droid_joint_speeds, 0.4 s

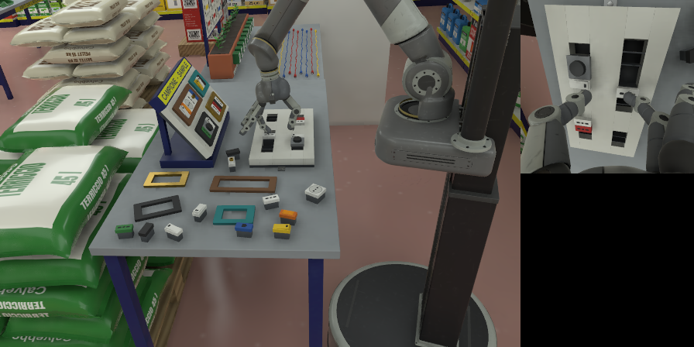R joints -1 29 -12 115 -9 50 -41, 510 -82 81, -11 -3 -99, 96 27 -12, 56, tips 0 -40 176, 30 122 159, 0 40 180, -30 124 157. Torso joints 820. Base. Camera 57 1186 773, 33 -77 -55, -94 -35 -7

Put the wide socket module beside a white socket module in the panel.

[-0.33, -0.33, -0.02, 0.41, 0.08, -0.12, 0.60, 0.64, 0.000, 0.000, 0.000, 0.000, 0.000, 0.000, 0.000, -0.004, -0.003, 0.000, 0.000, 0.000, 0.000, 0.000, 0.000, 0.000]
